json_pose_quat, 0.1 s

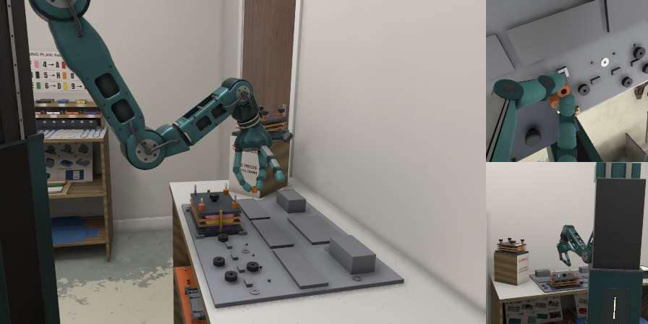R 448 224 132, 15 -31 -94, -36 -90 24, 77, tips 0 -12 152, 93 54 139, -17 10 154. Base. Camera 567 -718 425, -16 96 -24, 98 17 3
{"arm": {"position": [0.448, 0.224, 0.132], "rotation": [0.140, 0.969, -0.172, 0.104], "gripper": 0.077, "thumb": [0.000, -0.012, 0.152], "index": [0.093, 0.054, 0.139], "middle": [-0.017, 0.010, 0.154]}, "base": [0.000, 0.000, 0.000]}

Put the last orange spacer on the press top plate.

{"arm": {"position": [0.393, 0.240, 0.135], "rotation": [0.143, 0.971, -0.163, 0.102], "gripper": 0.074, "thumb": [0.000, -0.011, 0.151], "middle": [-0.015, 0.009, 0.153]}}
